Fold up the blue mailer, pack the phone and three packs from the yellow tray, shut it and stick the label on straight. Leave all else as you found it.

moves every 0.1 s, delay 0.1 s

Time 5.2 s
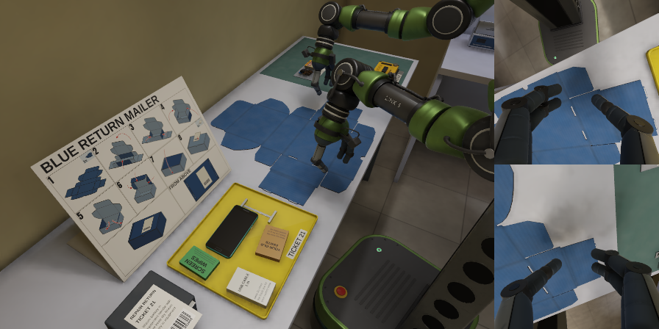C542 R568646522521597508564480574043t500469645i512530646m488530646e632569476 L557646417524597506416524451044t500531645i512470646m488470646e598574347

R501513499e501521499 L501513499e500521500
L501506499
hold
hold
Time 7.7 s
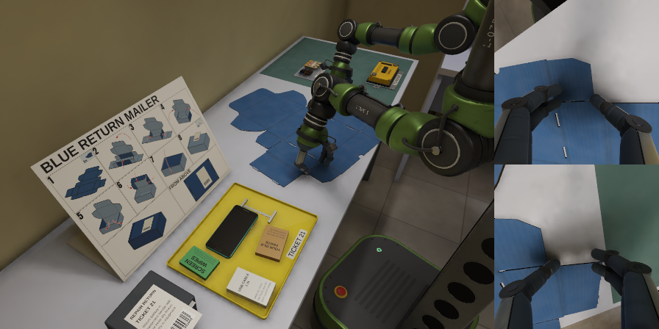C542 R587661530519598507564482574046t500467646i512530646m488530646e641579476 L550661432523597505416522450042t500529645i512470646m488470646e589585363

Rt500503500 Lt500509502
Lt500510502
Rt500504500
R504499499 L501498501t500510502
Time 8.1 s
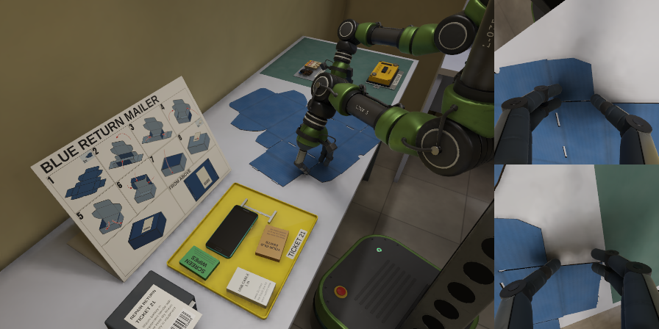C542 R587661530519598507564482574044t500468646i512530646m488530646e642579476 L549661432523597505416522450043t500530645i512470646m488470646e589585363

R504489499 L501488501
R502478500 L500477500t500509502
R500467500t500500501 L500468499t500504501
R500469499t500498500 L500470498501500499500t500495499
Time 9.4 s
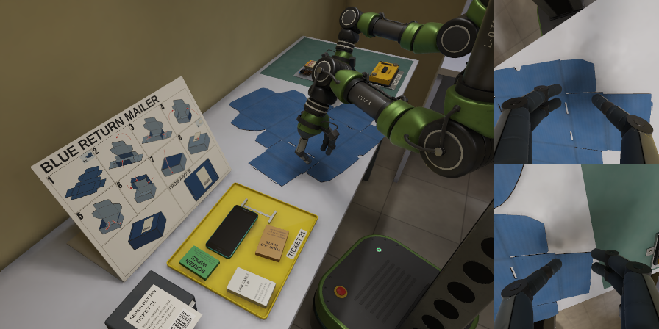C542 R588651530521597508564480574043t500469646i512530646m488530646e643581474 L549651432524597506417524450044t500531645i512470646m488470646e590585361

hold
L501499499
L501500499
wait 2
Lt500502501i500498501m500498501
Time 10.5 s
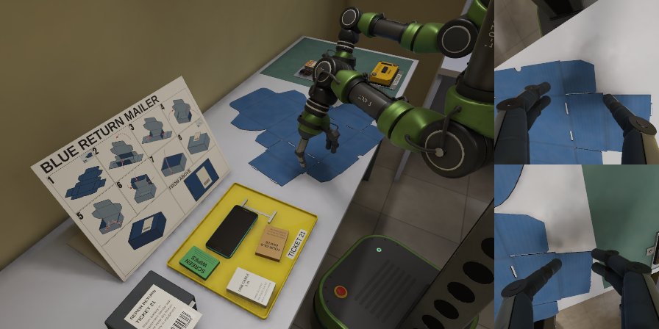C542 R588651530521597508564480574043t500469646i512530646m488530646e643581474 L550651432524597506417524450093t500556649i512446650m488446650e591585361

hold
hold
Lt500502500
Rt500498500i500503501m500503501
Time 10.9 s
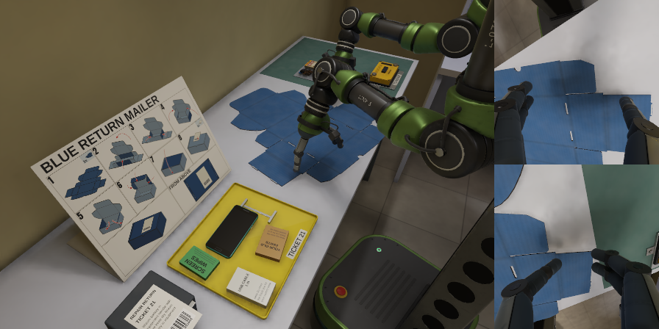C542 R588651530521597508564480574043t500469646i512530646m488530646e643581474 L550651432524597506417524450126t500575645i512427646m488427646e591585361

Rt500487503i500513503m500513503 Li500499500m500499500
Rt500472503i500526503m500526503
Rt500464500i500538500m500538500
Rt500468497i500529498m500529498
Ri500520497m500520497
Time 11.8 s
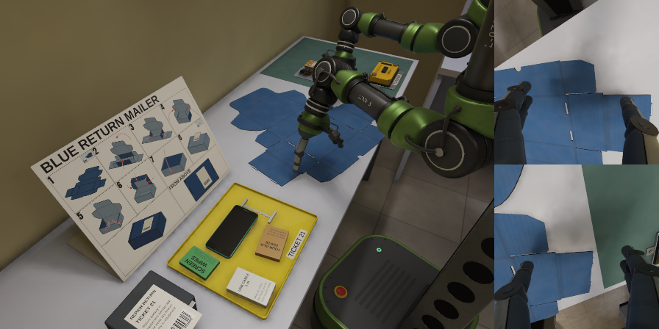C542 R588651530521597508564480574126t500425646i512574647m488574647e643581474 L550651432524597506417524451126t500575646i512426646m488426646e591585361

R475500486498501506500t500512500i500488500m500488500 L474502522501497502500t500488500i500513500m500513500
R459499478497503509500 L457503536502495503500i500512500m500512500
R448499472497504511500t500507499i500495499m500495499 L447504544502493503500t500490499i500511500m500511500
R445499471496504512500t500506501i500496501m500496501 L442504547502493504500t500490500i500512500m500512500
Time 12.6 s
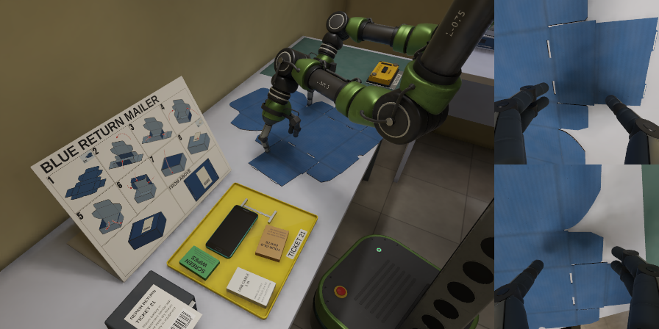C542 R563651517503600501570497571099t500442646i512559648m488559648e638580472 L523653454518598512421522442081t500551646i512453647m488453647e577585384

R496499497t500509500i500493500m500493500 L469501525t500488490i500513485m500513485
Rt500492498i500504498m500504498 L485500511501498502500t500487485i500510488m500510488
Rt500494499 L496499503t500490488i500503493m500503493
Lt500496493i500502497m500502497
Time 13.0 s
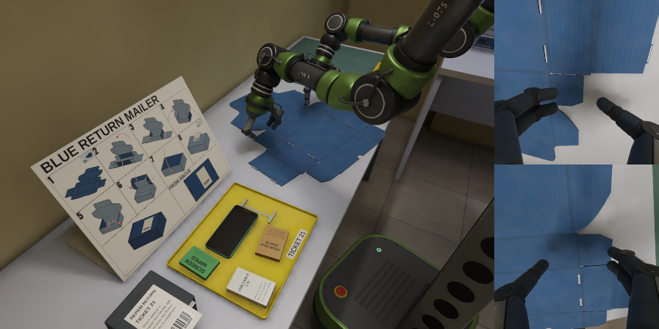C542 R561651515501600501570499571091t500447646i512554647m488554647e638580472 L512654462515598514424521439049t500535634i512469632m488469632e568582396

Lt500501500i500499499m500499499
R501502500i500501500m500501500 L501501500t500497500i500504499m500504499
R501518500500501500500 L501507501t500498499i500502499m500502499
R501534500500502500500 L502514502t500493497i500505499m500505499
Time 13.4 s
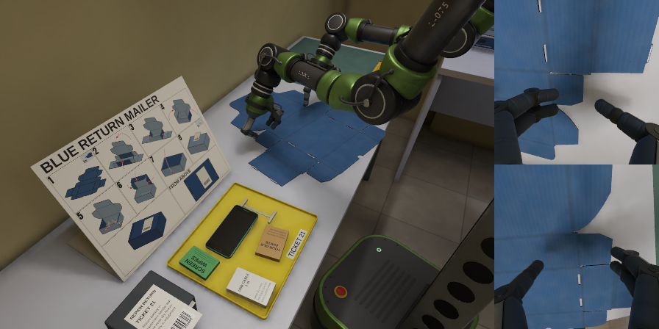C542 R561651515501600501570499571099t500441645i512558646m488558646e638580472 L512654462515598514424520439045t500532631i512470630m488470630e568582396

R501541499 L502519503500501500500t500500499i500499500m500499500
R501537499 L503520503i500499501m500499501
R501524499 L502515503
hold
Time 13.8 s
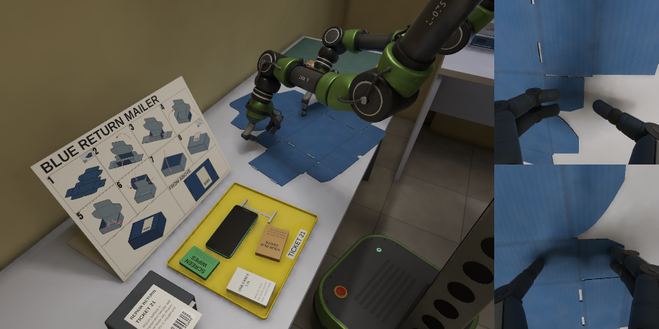C542 R561662515501600500572499570100t500441645i512559646m488558646e636578474 L513660463515598514423520439043t500530629i512471630m488471630e567582397

hold
hold
Rm500499501
hold
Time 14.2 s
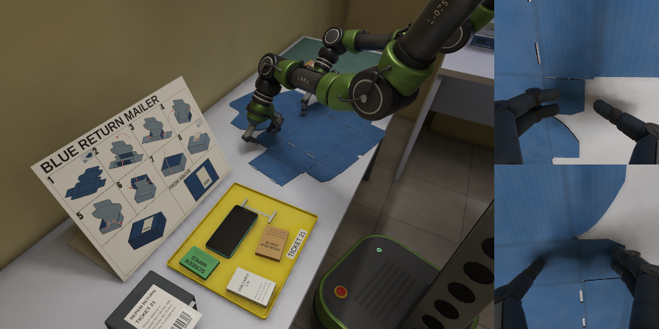C542 R561662515500600501572499570101t500441645i512559646m488559646e635578475 L513661463515598514423521439044t500531629i512470631m488470631e566581398

hold
Rt500500501i500498501
Rm500498501 L499499501
Rt500499501
hold
L500500501
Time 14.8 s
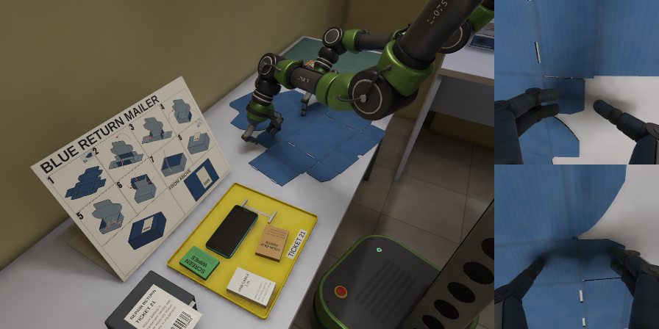C542 R561662515500600500572499570100t500441645i512559646m488559646e635578475 L513661464515598514423521439044t500531629i512470631m488470631e566581398

Rm500498502
Ri500498502
hold
L500503502
L501509504
Rt500502500i500499500m500499500 L502513505
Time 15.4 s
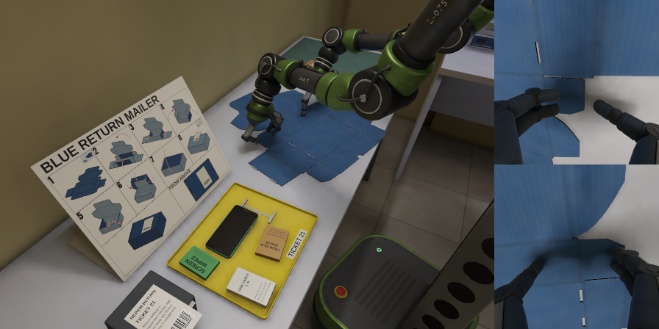C542 R561662515501600501572499570100t500441646i512558647m488558647e635578475 L513661464515598514423521439044t500531629i512470631m488470631e566581399

Rt500507501i500496500m500496500 L503514505
Rt500511501i500493501m500493501 L504511505
Rt500510501i500492501m500492501 L506506506
Rt500507501i500494501m500494501 L507503507
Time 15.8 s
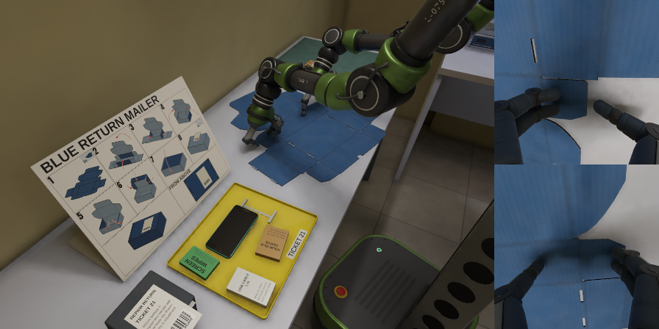C542 R561662515500600501572499570100t500442645i512559647m488559646e635578475 L514665465515598514423521439044t500531629i512470631m488470631e565580401

Rt500505501i500495501m500495501 L509502508
Rt500503501i500496501 L508497508501500499500
Rt500502501m500496501 L507487506501500498500
Ri500497501m500497501 L507477506
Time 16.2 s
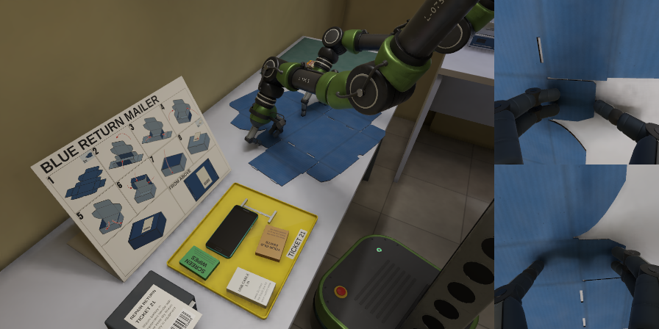C542 R561662515500600501572499570100t500442645i512559646m488559646e635578475 L516665467514598514423520439044t500531629i512470631m488470631e566580402

Rt500501501 L508471507501501498500
Ri500498500 L510471510501501498500
Rm500498500 L514473513501501497500
L517476517t500496499
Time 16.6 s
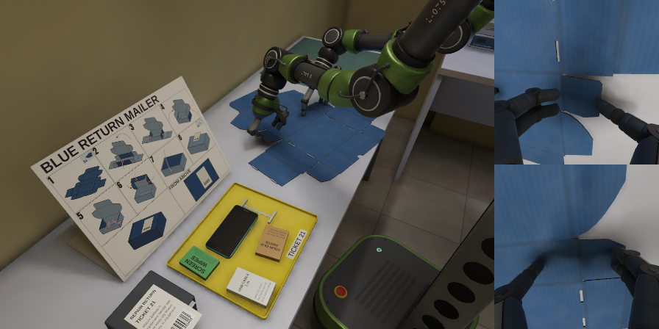C542 R561662515500600501572499570100t500442645i512559646m488559646e635578475 L518658469516597515423522440047t500534630i512470631m488470631e567581400

L520480520501500497500t500494499
L523488524501501497500t500493499
L527500529501501496500t500492499
Rt500500501 L530513532501501495500t500492500
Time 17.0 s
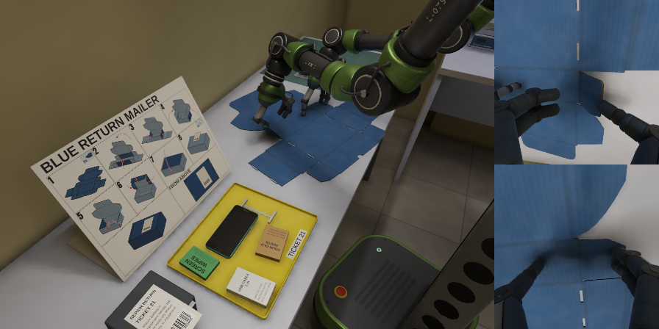C542 R561662515500600500572500570100t500442645i512559646m488559646e635578475 L523650474518597516424524440047t500534629i512470631m488470631e568580402

L532526533501501494500
L530535530502501494500t500504506
Rt500501500 L527541526502501494500t500512508
L519537518t500517510
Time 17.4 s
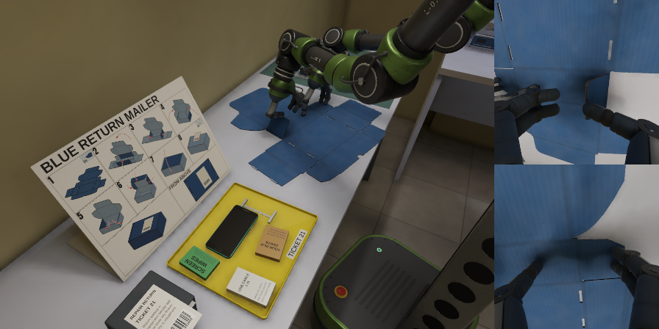C542 R561662516500600501572500570101t500440646i512558646m488558646e635578475 L533653484522596516424527441028t500515622i512470631m488470631e568578409

Rm500500501 L512522512t500513505
L501502501t500510503
Ri500499501 L490483490500500501500
R503508499t500500501i500499501m500499501 L479471480499500503500t500506501
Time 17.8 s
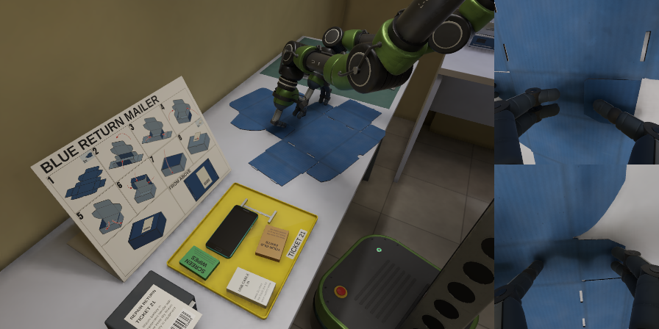C542 R561662515500600501572499570101t500441645i512559646m488559646e635578475 L537661489525595518425530441045t500532631i512470631m488470631e567576414

R503501499t500498501i500501501m500501501 L471464473499499504500t500502500
R503491499t500496501i500503501m500504501 L467464468499499504500t500500499
R502479498t500495500i500505500 L465466465499499503500t500495498
R501473498 L470472469499500502500t500495498
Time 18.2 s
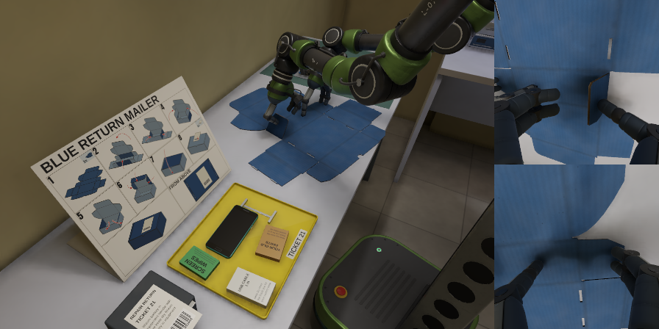C542 R561662515501600500572499570103t500440646i512560647m488560647e635578474 L529652482522596517424527441050t500537632i512470631m488470631e568579406

R501478498m500501500 L481482478t500495498
hold
hold
hold
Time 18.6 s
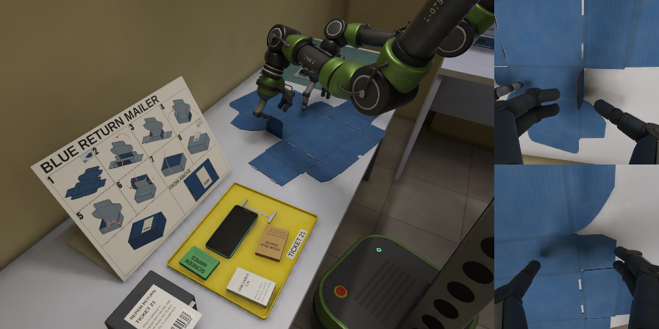C542 R561655515501600501572499570110t500436645i512563646m488563647e637579472 L522645474520597516424526441044t500531630i512470631m488470631e568581401

hold
hold
R501499499
hold
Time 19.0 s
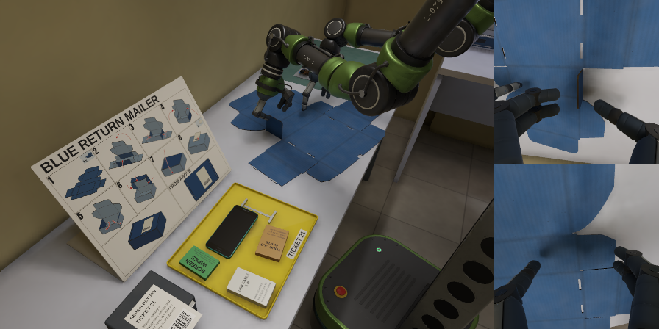C542 R561655515501600500572499570110t500436645i512563646m488563647e637579472 L521645474520597516424526441044t500531629i512470631m488470631e568581401

L501500498
hold
hold
hold
R503498501506486501500t500504500i500495500m500496500 L501495501504487508500t500504502i500496502m500496502
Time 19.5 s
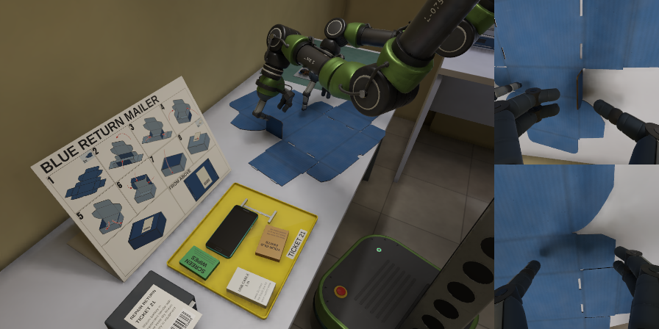C542 R561655515501600501572499570110t500436645i512563646m488563647e638579472 L522645474520597516424526441044t500531629i512470631m488470631e568581401

R507496502512472501500t500512500i500487500m500488500 L501490503507473514500t500512514i500487514m500487514
R510495503517460501500t500512500i500487500 L502486504511461517500t500519515i500485514m500485514
R511495503518455502500t500512500i500487500m500489500 L502484505514456515500i500482512m500482512
R510495504518453503500t500512497i500487495m500488497 L500484505516454509500t500511505
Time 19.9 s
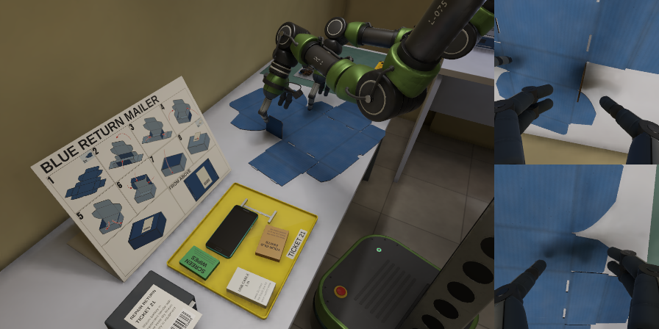C542 R563654516498599513549490586088t500447645i512551646m488552647e638580471 L521642475501597526440522423072t500546643i512456644m488456644e571582398

R510496504517453503500t500512493i500487491m500488494 L499485507518453504500i500494502m500494502
R510497504516452503500t500513488i500486485m500487489 L499487507519453498500
R510497504515452503500t500513486i500490488m500487486 L499489507520453493500
R510498504514452503500t500503499i500499500m500498499 L499490507519454488500
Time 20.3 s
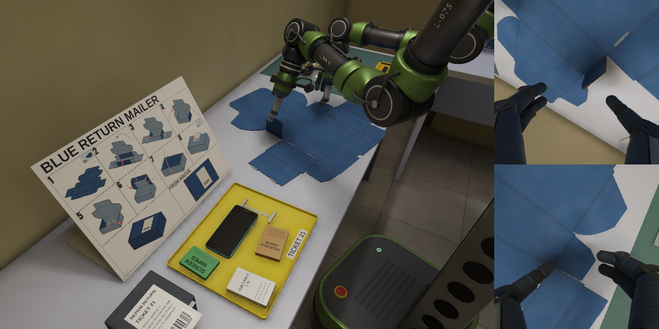C542 R566653518484595526501473596056t500462637i512534635m488536639e642582468 L521638478480590539482536408088t500553646i512448647m488448647e574583395

R510498504514452503500t500508497i500496499m500495498 L498492506518455484500
R510499504513451503500t500501498i500501500m500500499 L498495507517456480500
R509499504512451502500t500507495i500494496m500494496 L498498507516457478500
R509499504511450501500t500511494i500491496m500491496 L497502507514458475500
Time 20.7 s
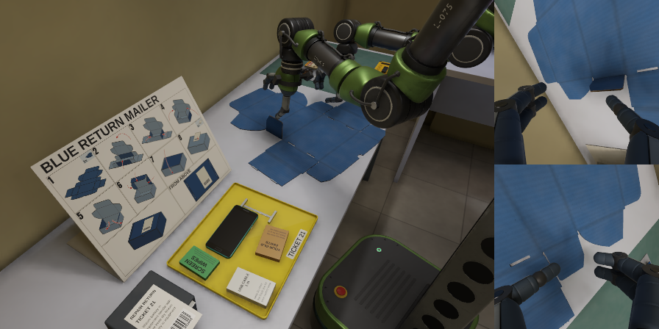C542 R568653520465590527455459579045t500469632i512531633m488531634e645583465 L520635480473585545533552421088t500553646i512448647m488448647e572583394

R508500504511450500500t500499498i500500498m500501497 L497505507512458474500
R508500505510450499500m500502498 L496509507510459472500
R507500505510450497500 L497513508508459470500
R507501505509451495500i500502500 L496517508505460469500
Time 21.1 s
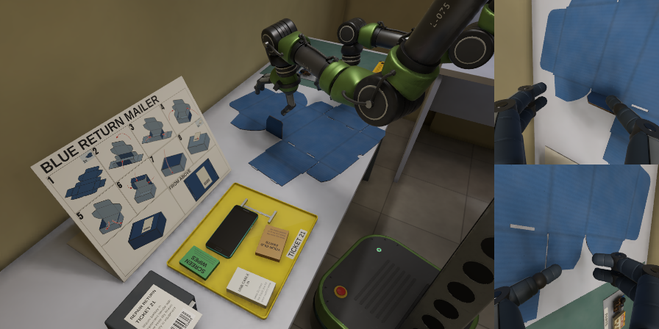C542 R570653522453587515422452540042t500470629i512529630m488530631e647583464 L519637483477586545577545454088t500553646i512448647m488448647e569582395

R507501505509451494500 L495523509501461469500
R507501505508451493500 L493532513494463472500
R507501505508451491500 L492541516488466476500
R506501505508451489500 L493547513489476483500
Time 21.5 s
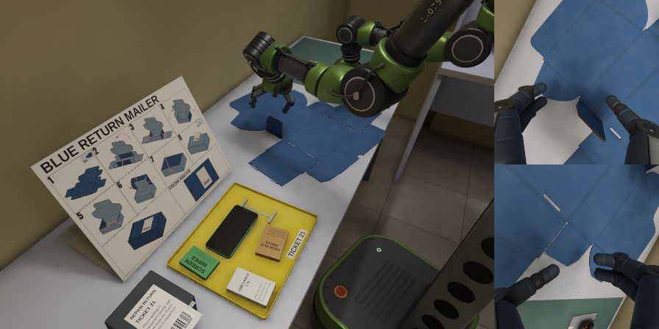C542 R572653523455589498411455489044t500469629i512530630m488530631e646583465 L517646486488592537598516492088t500553646i512448647m488448647e563580399

R505501505508451487500 L497549507
R505501504508452485500 L500544500
R505500503508455484500 L501535498
R504500501506468487500 L501522497
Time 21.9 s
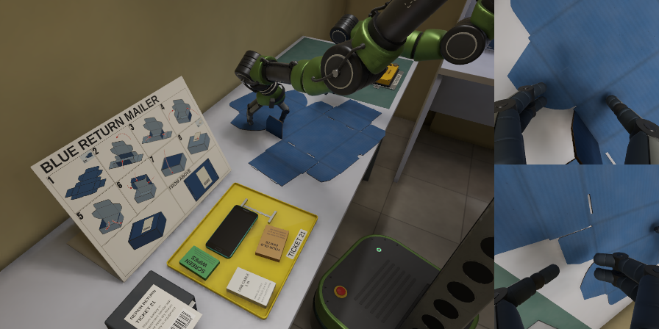C542 R574654525473595486425470441044t500469629i512530630m488530631e643582467 L516661489494596528600504508088t500553646i512448647m488448647e554574410

L501514498499500501500
R501501501501493496500
hold
Lt500498501
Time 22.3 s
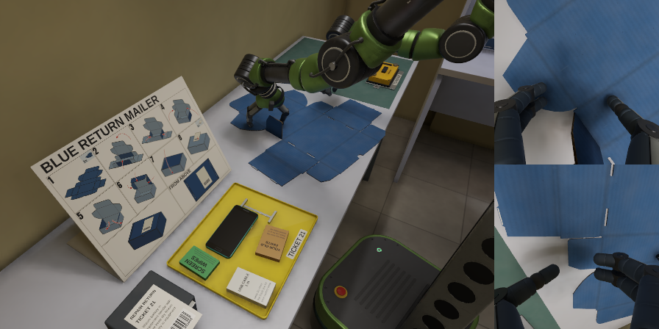C542 R576654525485598486437479425044t500469629i512530630m488530631e640581468 L515662489494596528600503508089t500554645i512448647m488449646e551571412

Lm500499501
R497508499 Lt500497501
R494524497 Lm500498501
R492534496
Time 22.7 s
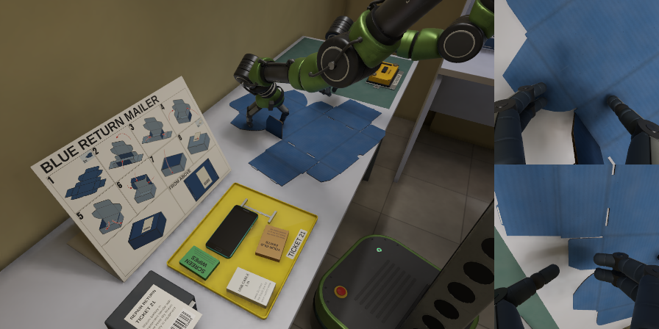C542 R575655525485598485438479425044t500469629i512530630m488530631e640581468 L515662489495596528600503508089t500555645i512448647m488449646e551571413

R492534495 Lt500496502
R492525495 Lm500498502
R492514493
R492506493 Lt500496501
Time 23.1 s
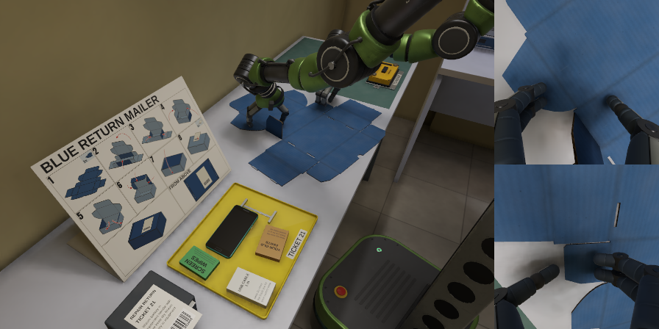C542 R573665523485598485437479425044t500469629i512530630m488530631e636580470 L515662489495596528600503508089t500554645i512448647m488448646e551571413

R492503492
R492497492t500500501 Lt500496501
R493487493499499501500 Lt500496501
R493477494498499501500 Lm500498501
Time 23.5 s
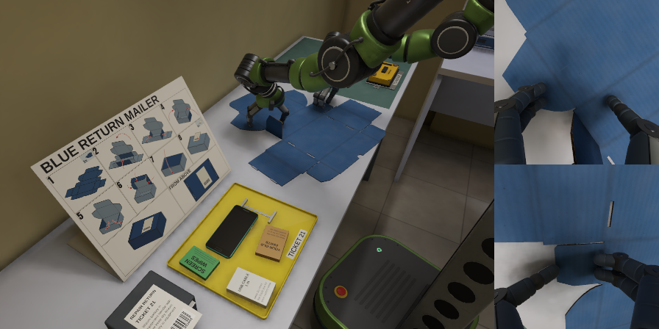C542 R571665521485598486437480425045t500468629i512530630m488530631e635579470 L516662489495596528600503508089t500554645i512448647m488448647e551571413

R492471493
R489470490497500501500t500504500
R485473486497500501500t500505499 Lt500496501
R482476483497499501500t500506499
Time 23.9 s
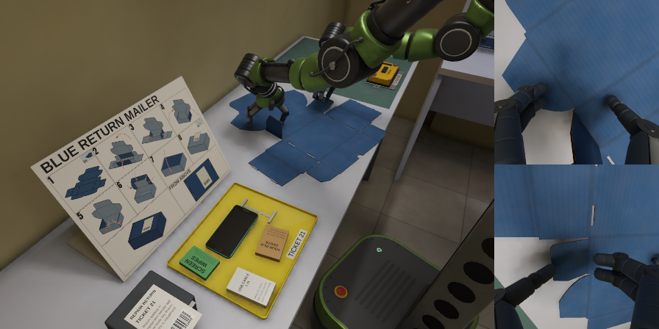C542 R569656519484598484438478425049t500464631i512530630m488530631e636580468 L516662489495596527600503508088t500553645i512448647m488448647e551571413

R478481480497499501500t500508498
R474489477497499501500t500509498 Lm500499501
R470501474496499502500t500510498
R467514471495499502500t500508499
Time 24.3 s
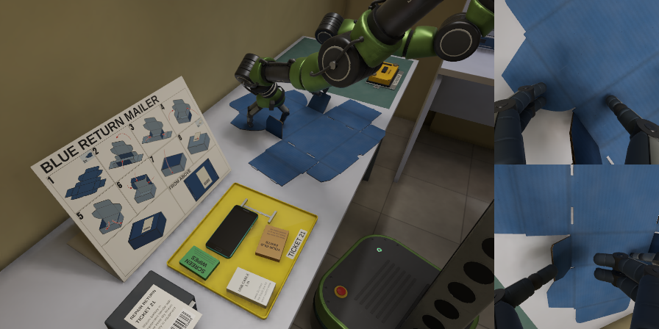C542 R563649514484597483438477425044t500468628i512530630m488530631e635580467 L516662489495596528600503508088t500553645i512448647m488447647e551571413

R466526470494499502500t500503502 Lm500500501
R469535471494499502500t500495506
R473540475494499502500t500489508
R481536481t500484509
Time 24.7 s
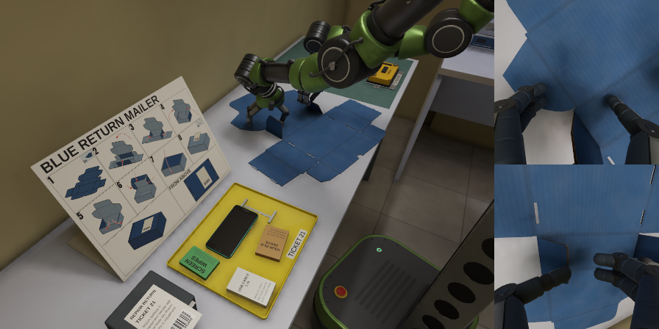C542 R553655504483596479439473425032t500481625i512530630m488530631e628577467 L515662489494596528600504508089t500554645i512448647m488449647e551571413

R487521488t500488505
R500501500t500490503
R514479514502500500500
R527465527503501499500 Lt500495502
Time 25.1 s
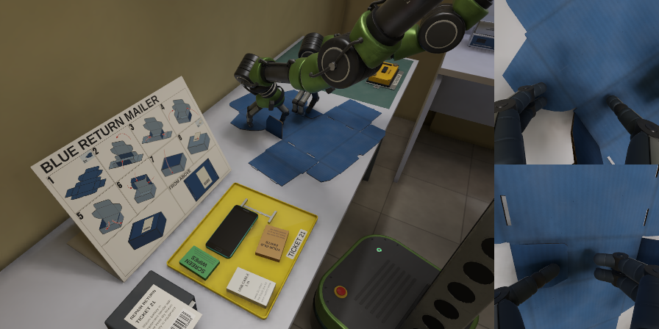C542 R550661501482595476440470426046t500467632i512530630m488530631e623574468 L516662489494596528600504508089t500554645i512448647m488448647e551571413

R536457536504501499500t500498500 Lm500498501
R542461531504507499500t500501499
R544471518503516500500t500504498
R543483496501529502500t500505498 Lt500494501
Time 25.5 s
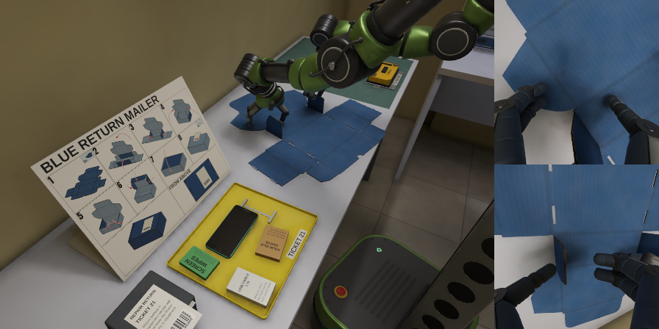C542 R560649510481596480437473427048t500464632i512530630m488530631e632579467 L516661489495596528600503508089t500554646i512448647m488448647e551571413

R540495476500540505500 Lt500497500i500502500m500502500
R537503459499547508500t500502499 Lt500494500i500504500m500505500
R534508450498550509500 Lt500491500i500507500m500507500
R533510446497551510500 Lt500492501i500504500m500505501
